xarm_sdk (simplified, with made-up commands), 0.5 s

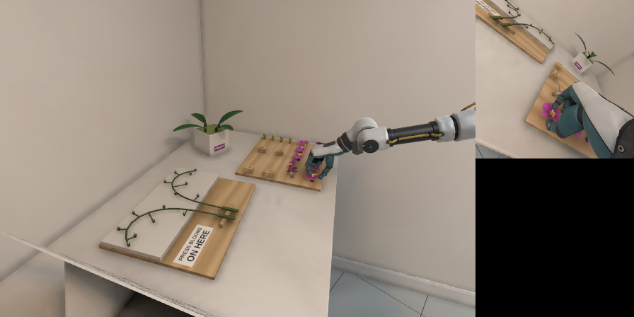R 397 -632 845, 13 -5 -99, 93 -35 14, 13, tips 15 27 124, 15 66 125, 6 44 75, -10 40 66, -21 39 60. Base. Camera 692 191 1333, -2 -89 -46, -100 1 2
arm.set_servo_cartesian([396.9, -631.8, 844.6, 172.2, 0.1, 69.1])
arm.set_gripper_position(115)
arm.move_thumb(15.1, 27.0, 124.2)
arm.move_index(15.0, 66.2, 124.9)
arm.move_middle(6.2, 43.7, 74.6)
arm.move_ring(-9.9, 40.2, 66.4)
arm.move_little(-21.3, 39.0, 59.9)
base.move(0.0, 0.0, 0.0)

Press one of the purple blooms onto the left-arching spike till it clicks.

arm.set_servo_cartesian([397.0, -631.7, 844.7, 172.1, 0.1, 69.1])
arm.set_gripper_position(33)
arm.move_thumb(15.2, 34.4, 124.2)
arm.move_index(16.1, 60.4, 125.0)
arm.move_middle(6.1, 43.5, 75.1)
arm.move_ring(-9.6, 40.2, 66.7)
arm.move_little(-21.1, 38.8, 60.3)
